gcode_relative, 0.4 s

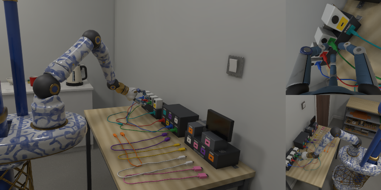R 648 268 98, 86 -1 -51, -51 0 -86, 31, tips 0 -23 147, 21 11 147, -21 12 147. Base. Camera 59 -1050 547, 38 88 -27, 92 -39 4

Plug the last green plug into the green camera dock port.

G91 G1 X-6.3 Y-0.2 Z-2.3 A-0.4 B-0.1 C0.1 S31.6
